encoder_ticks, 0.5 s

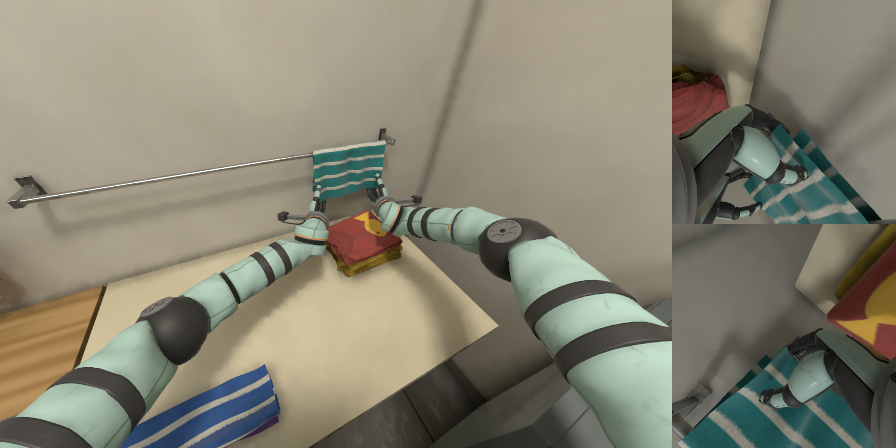R joints 99 35 -119 46 -13 -33 -20, 850 -206 929, 86 10 50, 50 6 -87, 46, tips 13 10 105, 18 69 106, 3 69 105. L joints 80 13 -56 50 -11 -42 -83, 789 -27 928, 85 -19 50, -48 11 87, 47, tips 13 -10 105, 17 -69 106, 4 -69 105. Torso joints 161. Base. Head -6 26. Camera 212 -10 1284, 77 -9 -64, -10 -100 2
3175,2445,696,2577,1900,1677,1826,46,13,10,105,18,69,106,3,69,105,2955,2193,1410,2619,1919,1570,1099,47,13,-10,105,17,-69,106,4,-69,105,161,0,0,2048,1983,2342

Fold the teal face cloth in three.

3171,2443,698,2574,1896,1676,1829,28,13,18,105,18,58,106,3,59,105,2954,2185,1409,2608,1897,1575,1114,28,13,-18,105,17,-58,106,4,-59,105,161,0,0,2048,1983,2342
